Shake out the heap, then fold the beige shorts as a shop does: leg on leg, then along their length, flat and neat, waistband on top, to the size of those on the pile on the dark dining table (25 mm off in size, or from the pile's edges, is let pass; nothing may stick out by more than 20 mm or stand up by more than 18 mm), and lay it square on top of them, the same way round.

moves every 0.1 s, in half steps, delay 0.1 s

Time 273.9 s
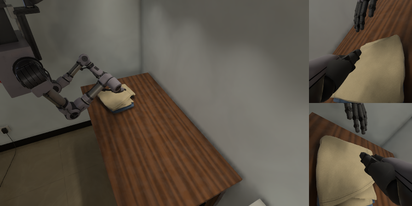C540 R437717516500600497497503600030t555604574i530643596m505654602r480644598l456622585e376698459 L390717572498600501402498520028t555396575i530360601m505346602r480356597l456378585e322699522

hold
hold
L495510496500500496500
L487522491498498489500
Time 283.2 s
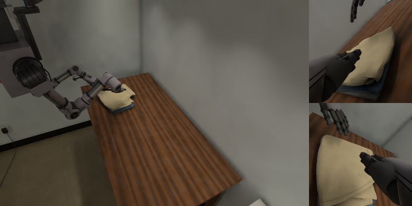C540 R437717516500600496497504600030t555604574i530643596m505654602r480644598l456622585e376698460 L378738570521598495403522514029t555396575i530357597m505346602r480355598l456378585e287704521

L505544478497508473500
L503548482497506473500
L500548488498504482500
L497548492498502489500
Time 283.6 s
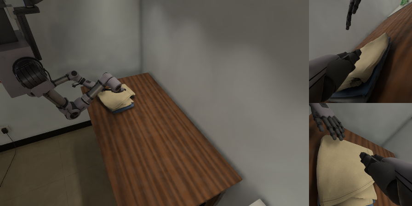C540 R437717516500600496497504600030t555604574i530643596m505654602r480644598l456622585e376698460 L379748566539592492410540518029t555396575i530357597m505346602r480355598l456378585e281704522

L498542494
L497536495
L498520497
hold
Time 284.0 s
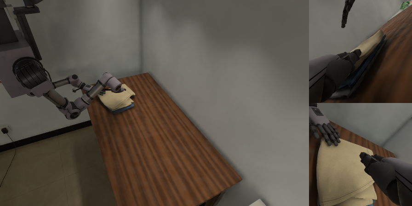C540 R437717516500600496497504600030t555604574i530643596m505654602r480644598l456622585e376698460 L379756565541591491411542519029t555396575i530357597m505346602r480355598l456378585e281704522

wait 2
L500502500
hold
L496500498
L495500496m500501500
L494502494
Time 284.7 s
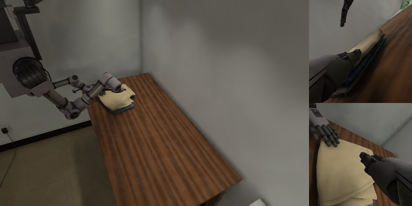C540 R437717516500600496497504600030t555604574i530643596m505654602r480644598l456622585e376698460 L379756565541591491411542518029t555396575i530357597m505346602r480355597l456378585e281704522

L494502494
L494502494m500500501
L492502495m500500501
L492502495
